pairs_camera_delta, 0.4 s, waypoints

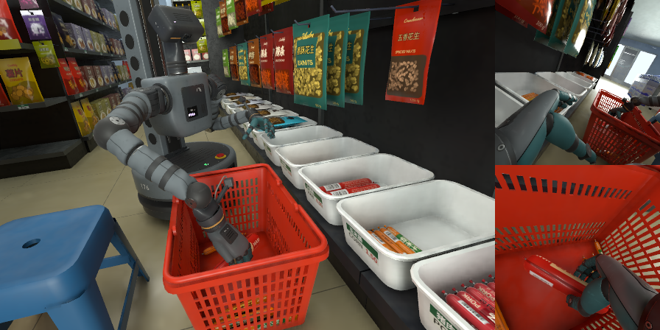R -37 250 697, -10 74 66, 84 42 -34, 36, tips 17 22 124, 21 74 125, 4 74 125, -13 73 121, -28 70 109. L 34 -124 1062, -32 74 -60, -80 12 58, 96, tips 15 12 123, 21 -106 124, 4 -106 125, -13 -107 122, -28 -104 102. Camera 591, -9 -92 -38

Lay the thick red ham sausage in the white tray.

R: position x=-1 y=-10 z=-7 rotation rx=-0.5 ry=-0.7 rz=-1.3 grip=-15 thumb thumb_x=+2 thumb_y=+39 thumb_z=-16 index index_x=-1 index_y=-24 index_z=-6 middle middle_x=+0 middle_y=-12 middle_z=-4 ring ring_x=+0 ring_y=-5 ring_z=-1 little little_x=+0 little_y=-1 little_z=+0 | L: position x=+0 y=+0 z=+0
